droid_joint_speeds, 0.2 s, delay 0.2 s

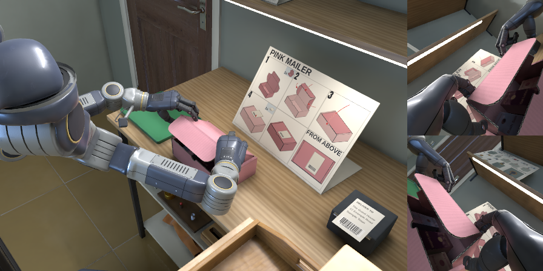R joints -47 39 109 91 40 -93 -110, 516 -171 129, 57 34 -75, 53 55 65, 42, tips 15 18 125, 24 76 125, 6 75 125, -10 40 66, -22 39 59. L joints 4 0 -11 92 66 -36 -77, 522 31 128, 56 -36 -75, -51 56 -65, 42, tips 16 -19 124, 23 -76 125, 6 -75 125, -9 -41 66, -21 -39 60. Torso joints 659. Base. Camera 5 -684 789, 49 60 -63, 77 -63 -1

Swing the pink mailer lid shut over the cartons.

[0.02, 0.03, 0.02, 0.02, -0.03, -0.04, -0.01, 0.56, 0.000, -0.005, 0.000, 0.000, 0.000, 0.000, 0.000, 0.005, 0.000, 0.000, 0.000, 0.000, 0.000, 0.000, 0.000, 0.00, 0.00, 0.00, -0.01, 0.00, 0.01, -0.01, 0.59, 0.000, 0.000, 0.000, 0.005, 0.004, 0.001, 0.000, 0.000, 0.000, 0.000, 0.000, 0.000, 0.000, 0.000, 0.000, 0.002, 0.000, 0.000, 0.00]
